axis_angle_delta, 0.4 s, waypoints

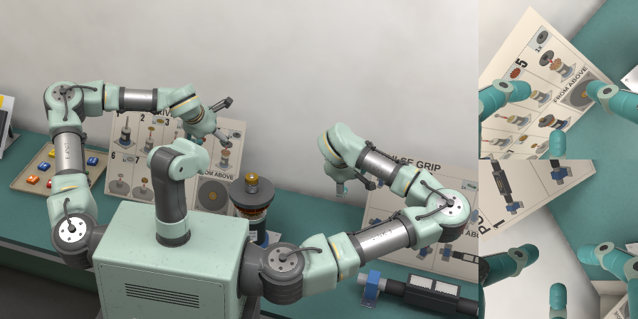R 493 -309 1099, 53 -10 -84, -30 91 -30, 43, tips 0 -29 147, 25 15 146, -25 14 147. L 593 71 1105, 56 -14 -82, -41 -90 -12, 59, tips 0 38 146, 32 -19 146, -32 -19 146. Base. Camera -916 -350 2258, 76 17 -62, 22 -98 -1

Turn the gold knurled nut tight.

right position: -0.1 0.1 0.1; gripper: 4.3; thumb: 0.0 0.1 0.0; index: 0.0 0.0 0.0; middle: 0.0 0.0 0.0
left position: 1.7 2.3 -0.4; rotation: 0.80 -0.58 0.16 1.6; gripper: 6.0; thumb: 0.0 0.0 0.0; index: 0.0 0.0 0.0; middle: 0.0 0.0 0.0
base: 0.0 0.0 0.0
